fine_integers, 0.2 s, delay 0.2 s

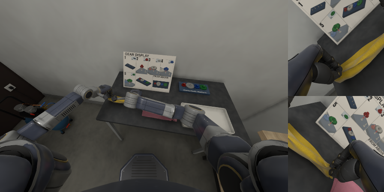R 509 70 90, 10 -2 -99, 99 -2 10, 1, tips 15 32 126, 21 46 124, 4 49 126, -12 47 122, -28 49 109. L 547 255 89, 10 -2 -99, -93 36 -10, 0, tips 15 -40 124, 22 -48 125, 3 -49 125, -13 -47 122, -27 -49 110. Base. Head 0 53. Camera 108 2 668, 60 0 -80, 0 -100 0
50898,6959,8984,21856,21327,852,51,1516,3213,12571,2086,4614,12409,434,4914,12612,-1246,4708,12183,-2751,4871,10917,54672,25517,8919,-17395,25277,-1194,0,1499,-4039,12433,2152,-4836,12505,346,-4917,12465,-1257,-4693,12182,-2713,-4932,10960,0,0,0,11,9187

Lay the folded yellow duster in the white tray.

52992,3769,14729,21414,21778,857,0,1623,5082,11981,2034,4233,12244,463,4435,12382,-1245,4729,12181,-2724,4885,10913,56181,22537,14748,-17852,24918,-1086,0,1663,-5135,12049,2030,-4100,12248,446,-4617,12364,-1253,-4719,12175,-2750,-4972,10958,7,8,-1,5,9186
